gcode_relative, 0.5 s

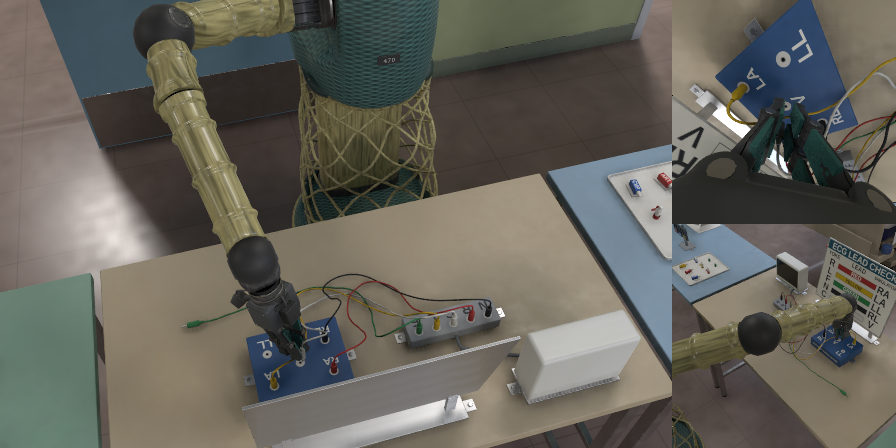R 933 -388 101, 23 19 -95, -68 73 -2, 11. Camera 1608 -418 1275, -63 12 -77, 21 98 -3

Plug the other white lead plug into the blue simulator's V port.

G91 G1 X-6.3 Y-5.5 Z-9.1 A0.3 B0.3 C0.0 S0.4
